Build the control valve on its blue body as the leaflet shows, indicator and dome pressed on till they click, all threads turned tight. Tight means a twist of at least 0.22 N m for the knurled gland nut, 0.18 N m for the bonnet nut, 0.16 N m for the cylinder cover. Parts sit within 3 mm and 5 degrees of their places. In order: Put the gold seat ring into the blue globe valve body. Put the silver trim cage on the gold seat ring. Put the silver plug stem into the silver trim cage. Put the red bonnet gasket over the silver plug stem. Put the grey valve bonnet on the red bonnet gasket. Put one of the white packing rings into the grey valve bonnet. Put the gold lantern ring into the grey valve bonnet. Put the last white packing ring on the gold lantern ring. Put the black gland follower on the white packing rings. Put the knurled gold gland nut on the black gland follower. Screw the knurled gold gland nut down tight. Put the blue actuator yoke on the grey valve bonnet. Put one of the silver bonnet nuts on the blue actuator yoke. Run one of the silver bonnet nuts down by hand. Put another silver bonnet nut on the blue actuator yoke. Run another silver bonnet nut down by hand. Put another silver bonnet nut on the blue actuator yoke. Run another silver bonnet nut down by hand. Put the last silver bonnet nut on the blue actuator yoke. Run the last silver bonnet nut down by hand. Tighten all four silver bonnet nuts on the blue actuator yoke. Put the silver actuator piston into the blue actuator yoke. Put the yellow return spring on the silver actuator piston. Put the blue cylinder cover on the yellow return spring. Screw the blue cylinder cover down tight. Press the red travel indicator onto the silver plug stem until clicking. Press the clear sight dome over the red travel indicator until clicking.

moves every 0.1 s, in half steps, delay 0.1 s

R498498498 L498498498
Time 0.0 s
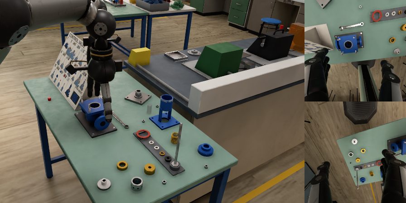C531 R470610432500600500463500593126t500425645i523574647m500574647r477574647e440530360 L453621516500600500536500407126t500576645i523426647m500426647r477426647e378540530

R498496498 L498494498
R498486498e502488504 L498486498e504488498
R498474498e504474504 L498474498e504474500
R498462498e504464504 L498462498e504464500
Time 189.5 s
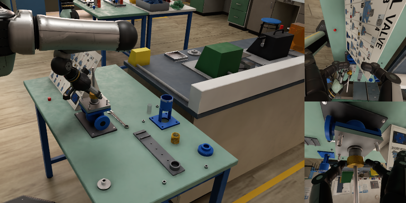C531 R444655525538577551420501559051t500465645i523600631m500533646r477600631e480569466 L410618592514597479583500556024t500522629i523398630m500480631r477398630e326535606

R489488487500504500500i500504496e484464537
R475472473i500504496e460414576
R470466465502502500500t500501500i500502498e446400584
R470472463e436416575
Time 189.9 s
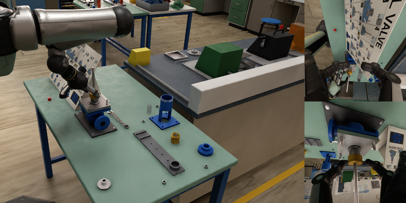C531 R441651521539577551420500561051t500465645i523602629m500533646r477602629e476560474 L410618592514597479583500556024t500522629i523398630m500480631r477398630e326535606

R476480467e439436559
R485488475498502500500e458460536
R495494486e483482513
R498496494
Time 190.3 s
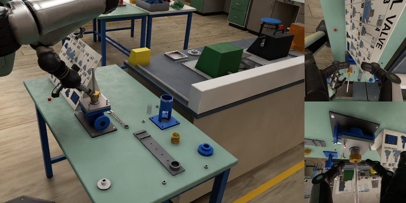C531 R437648515539577550421501561050t500465645i523603629m500533646r477602629e463546487 L410618592514597479583500556024t500522629i523398630m500480631r477398630e326535606

hold
hold
hold
hold
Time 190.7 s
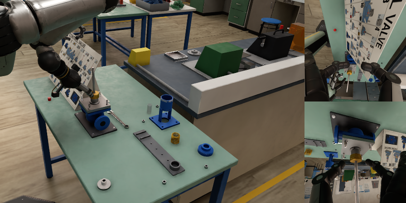C531 R437648515539577550421501561050t500465645i523603629m500533646r477602629e463545488 L410618592514597479583500556024t500522629i523398630m500480631r477398630e326535606

hold
R498500496
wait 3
Rt500498501i500498502m500502501r500499501
Rt500488503i500492507m500512503r500492506
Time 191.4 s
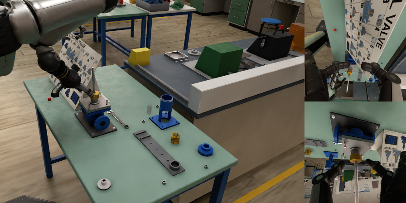C531 R437648515539577550421501561050t500465645i523603629m500533646r477602629e462545488 L410618592514597479583500556024t500522629i523398630m500480631r477398630e326535606

Rt500477504i500482513m500526503r500482513
Rt500467501i500475515m500531501r500476515
Rt500470498i500478512m500529497r500478512
Rm500519497
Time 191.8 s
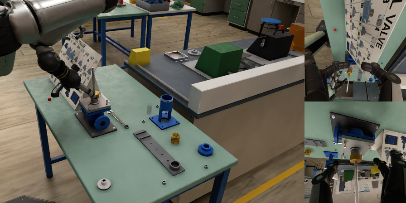C531 R437648515539577550421501561100t500442649i523584642m500560650r477584642e462545488 L410618592514597479583500556024t500522629i523398630m500480631r477398630e326535606

Rt500487497
Rt500493498m500504499
hold
R512486511498502500500t500502499i500496500m500497500r500496500e511470481
